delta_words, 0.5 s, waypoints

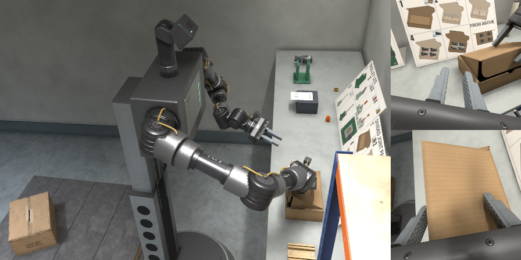R 336 1288 1241, 12 77 63, 99 -2 -16, 87. L 277 1225 1454, 83 31 -46, -54 29 -79, 24. Base. Camera 1394, -5 62 79, 100 7 0

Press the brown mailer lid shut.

R left 7 down 10 away 1 tipaway 1 tipleft 5 close 1 L right 0 B500500500
